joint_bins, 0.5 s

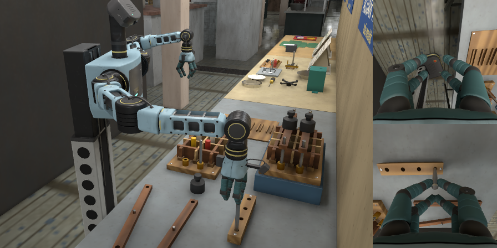R joints 92 61 -90 55 -90 91 -80, 529 -524 135, 0 0 -100, -28 -96 0, 5, tips 19 -10 130, 19 11 130, -19 5 130, -19 -4 130. L joints 79 117 -65 119 -78 101 -16, 272 497 217, 0 1 -100, 94 -35 0, 28, tips 18 22 131, 19 -22 131, -19 -22 131, -19 21 131. Torso joints 683. Base. Camera 488 -1312 693, -11 91 -39, 99 12 0

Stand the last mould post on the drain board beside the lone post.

146 162 133 232 136 151 198 0 128 128 128 128 128 128 128 128 128 128 128 128 128 128 126 129 127 126 128 64 128 128 128 128 128 128 128 128 128 128 128 128 131 128 128 128
